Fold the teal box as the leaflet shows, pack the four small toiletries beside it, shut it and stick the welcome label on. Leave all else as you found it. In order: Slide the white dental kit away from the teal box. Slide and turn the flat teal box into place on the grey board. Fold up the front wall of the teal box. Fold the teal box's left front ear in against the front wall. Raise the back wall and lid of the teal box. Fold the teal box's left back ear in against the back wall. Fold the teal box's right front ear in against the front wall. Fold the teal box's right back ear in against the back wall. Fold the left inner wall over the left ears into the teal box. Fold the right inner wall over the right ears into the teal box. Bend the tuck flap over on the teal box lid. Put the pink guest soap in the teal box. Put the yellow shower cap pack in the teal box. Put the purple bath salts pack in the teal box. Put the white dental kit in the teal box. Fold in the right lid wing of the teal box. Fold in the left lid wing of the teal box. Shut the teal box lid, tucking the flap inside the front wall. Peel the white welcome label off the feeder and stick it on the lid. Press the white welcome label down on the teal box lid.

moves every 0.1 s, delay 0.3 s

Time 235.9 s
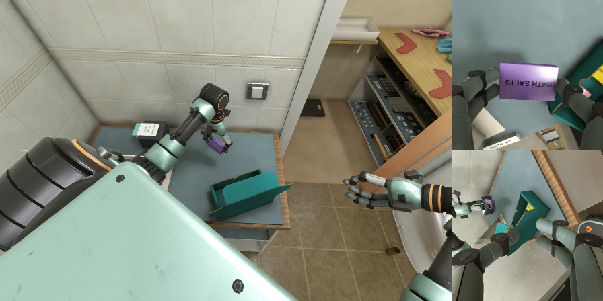C555 R591631309441566546551575459021t500481646i512518647m488519647e580621223 L494661370500600500580500440065t500542646i512461647m488459647e447619309 E538554

L513507477497484501500
L513508478497484500500
L513508478498484500500
L513507478498484500500
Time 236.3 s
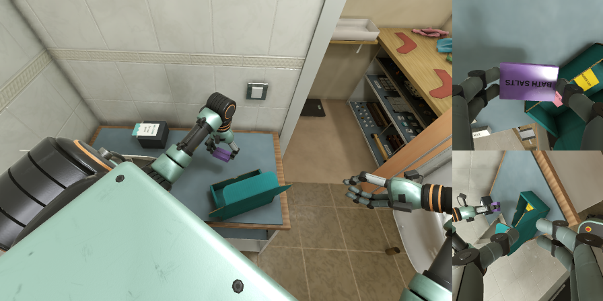C555 R591631309441566546551575459021t500481646i512518647m488519647e580621223 L499664361500600497592499460065t500542646i512461647m488459647e450623303 E538554

L513507478498483500500
L513508478497483500500
L513508477497484500500
L512507478498484501500
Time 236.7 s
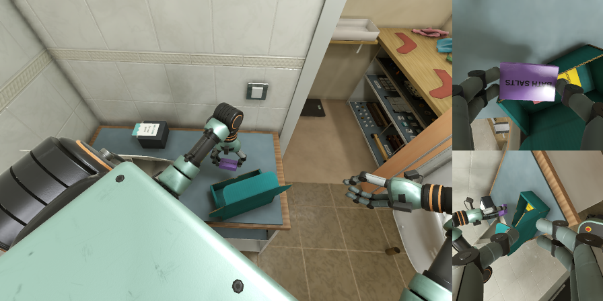C555 R591631309441566546551575459021t500481646i512518647m488519647e580621223 L505668352501600493599498484065t500542646i512461647m488459647e455626296 E538554

L512507478498484501500
L513508479497484500500
L513508478497484500500
L511507480498485500500
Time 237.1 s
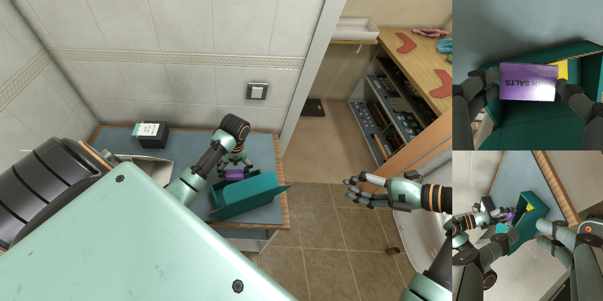C555 R591631309441566546551575459021t500481646i512518647m488519647e580621223 L510672344502599490600499506065t500542646i512461647m488459647e460629288 E538554

L507504487499491500500
hold
hold
L499499500500500500500
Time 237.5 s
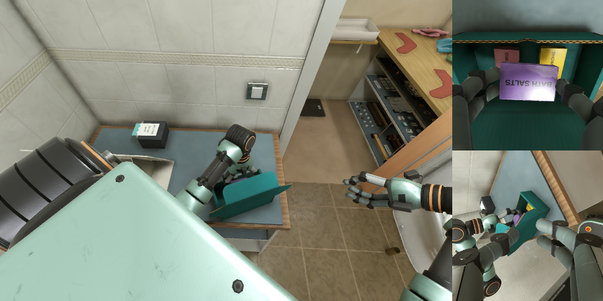C555 R591631309441566546551575459021t500481646i512518647m488519647e580621223 L516676334505599487595500531065t500542646i512461647m488459647e465630281 E538554

L499501499
L498511498500499500500
L498521496500498500500
L498521497
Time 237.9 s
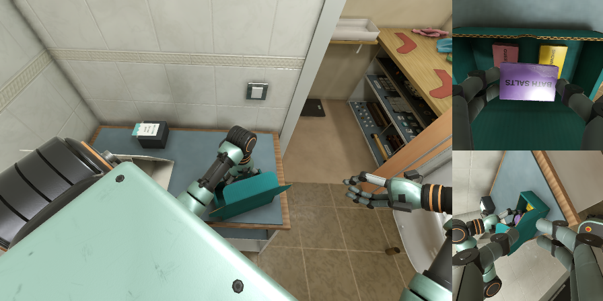C555 R591631309441566546551575459021t500481646i512518647m488519647e580621223 L517676334505599487595500532065t500542646i512461647m488459647e465630280 E538554

L499516498
L499513500
L500511500
L500506499
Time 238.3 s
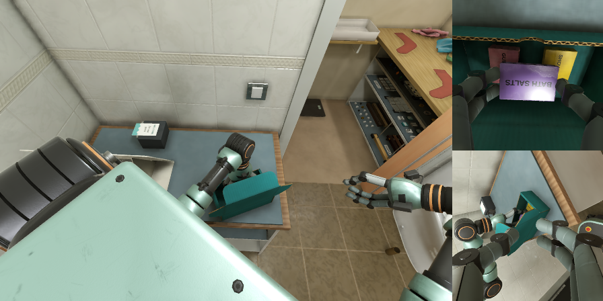C555 R591631309441566546551575459021t500481646i512518647m488519647e580621223 L516683333505599486594500534065t500542646i512461647m488459647e464630278 E538554

L499503499
hold
hold
L499499500
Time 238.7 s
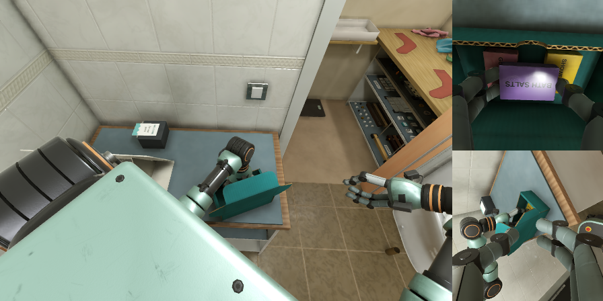C555 R591631309441566546551575459021t500481646i512518647m488519647e580621224 L516687333505599487594500534065t500542646i512461647m488459647e465630279 E538554

L499499500
hold
hold
L499499499
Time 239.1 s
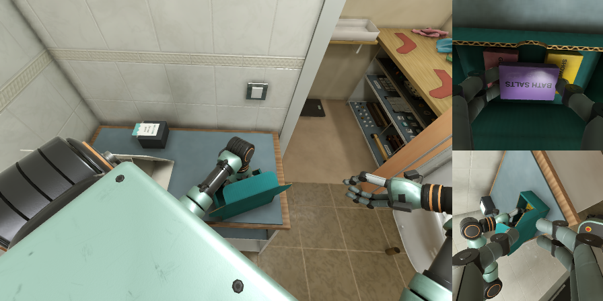C555 R591631309440566546551575459021t500481646i512518647m488519647e580621224 L516687333504599487594500534065t500542646i512461647m488459647e465630278 E538554

hold
hold
hold
hold
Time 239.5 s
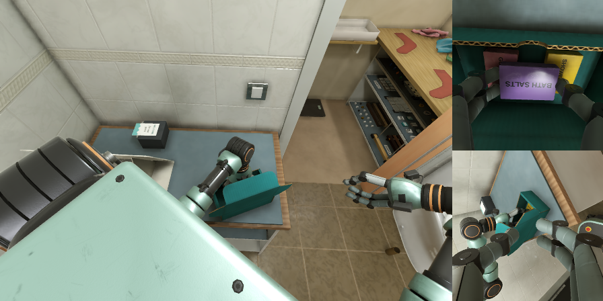C555 R591631309441566546551575459021t500481646i512518647m488519647e580621224 L516687333505599487594500534065t500542646i512461647m488459647e464630278 E538554

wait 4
Lt500495500i500507499m500501500
Lt500499500i500501500m500501500
Lt500501500i500499500m500499500
Lt500503500i500497500m500497500
Lt500503500i500496500m500495500
Lt500504500i500494500m500495500
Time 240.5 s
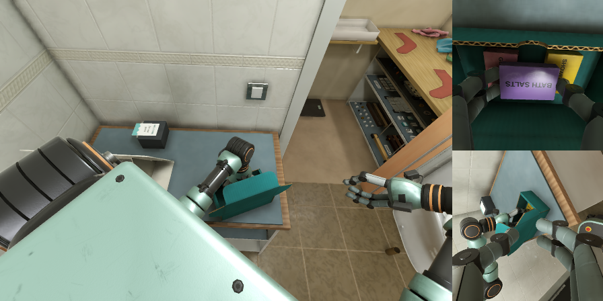C555 R591631309441566546551575459021t500481646i512518647m488519647e580621223 L516687333505599487594500534067t500543646i512460647m488459647e464630278 E538554

hold
Lt500501500
L500495499
L500487500
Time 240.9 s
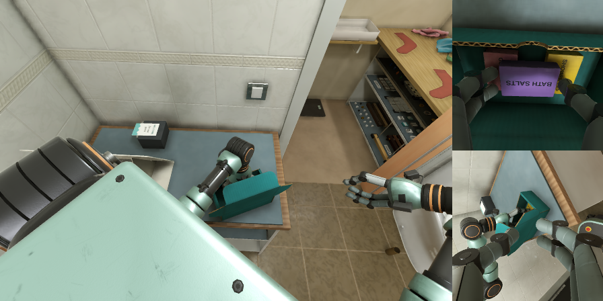C555 R591631309441566546551575459021t500481646i512518647m488519647e580621223 L516687333505599487594500534075t500547646i512455647m488455647e464630278 E538554

L496477502
L487469505501504500500
L476469510501508500500
L466478514501512499500
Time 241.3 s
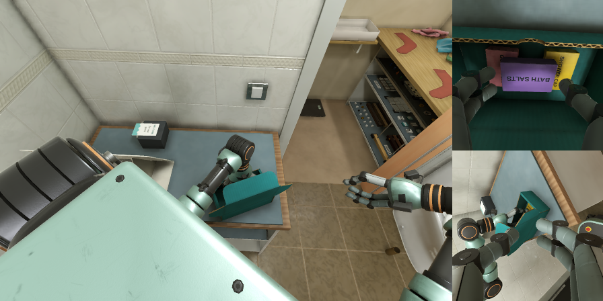C555 R591631309441566546551575459021t500481646i512518647m488519647e580621223 L516685333505599487594500534077t500548646i512453647m488454647e464630278 E538554

L460486518502514499500
L458489521502515500500
L461490524502515500500
L463492528502516500500
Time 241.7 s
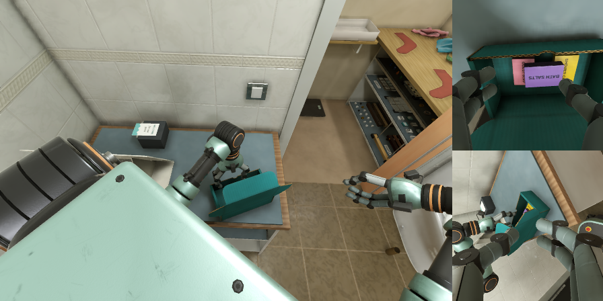C555 R591631309440566546551576459021t500481646i512518647m488519647e580621223 L507674338504599488597499524077t500548646i512453647m488454647e455630284 E538554

L467493532502515500500
L470494535502515500500
L476495529502513500500
L488497514
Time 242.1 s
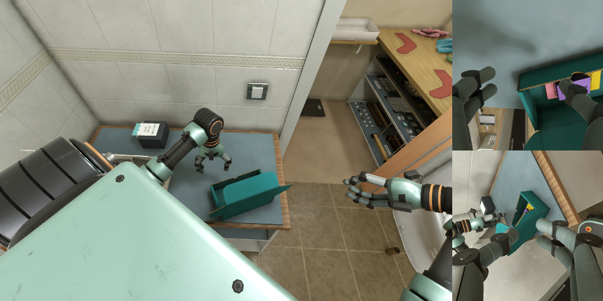C555 R591631309441566546551575459021t500481646i512518647m488519647e580621223 L489669350502600491600498498077t500548646i512453647m488454647e437623295 E538554

hold
hold
hold
hold
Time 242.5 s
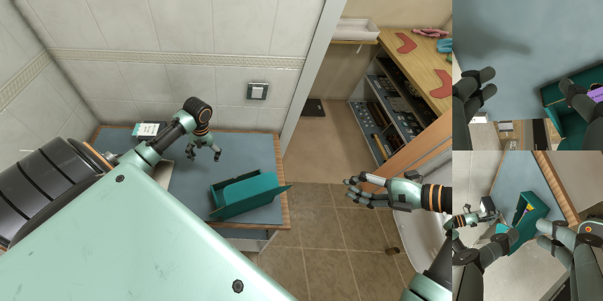C555 R591631309441566546551575459021t500481646i512518647m488519647e580621223 L481668360501600492599498484077t500548646i512453647m488454647e429617303 E538554

L500499499
L500499499
hold
hold
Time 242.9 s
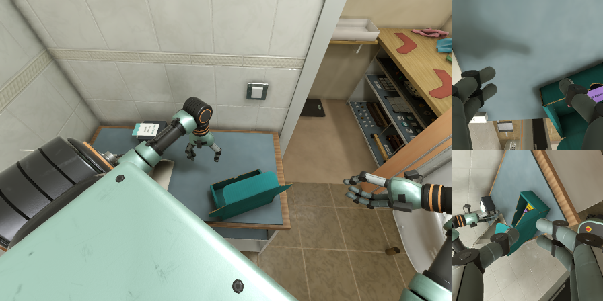C555 R591631309441566546551575459021t500481646i512518647m488519647e580621223 L481668360501600493599498484077t500548646i512453647m488454647e429617304 E538554

B500498503
B502491511
B504480524
B507468538
B509459550
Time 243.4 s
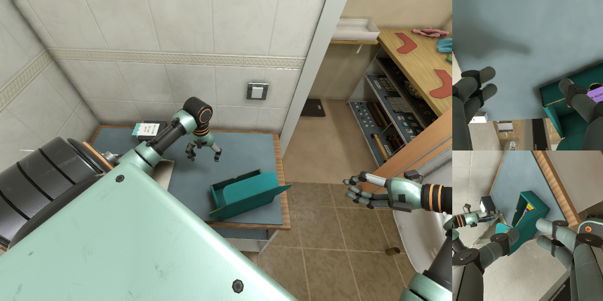C555 R591631309441566546551575459021t500481646i512518647m488519647e580621223 L481668360501600493599498484077t500548646i512453647m488454647e429617303 E538554

B511451560
B513445568
B514441572
B515440574
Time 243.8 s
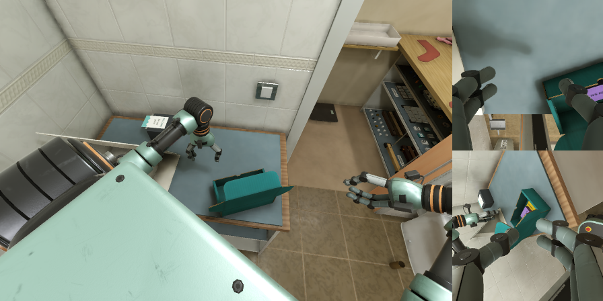C555 R592631309441566546552575459021t500481646i512518647m488519647e582621222 L482668359501600492599498484077t500548646i512453647m488454647e431617303 E538554

B515441573
B514444570
B513448565
B511455556
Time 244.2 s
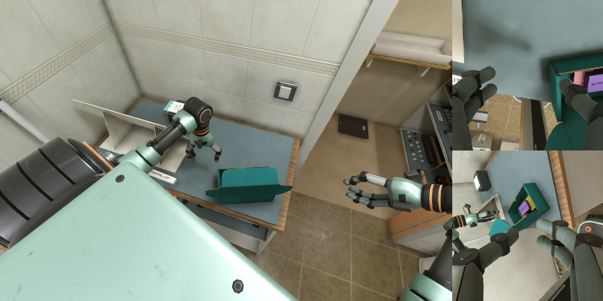C555 R591631309441566546551575459021t500481646i512518647m488519647e583621225 L481668360501600493599498484077t500548646i512453647m488454647e430617301 E538554

B509462548
B506472535
B503482522
hold
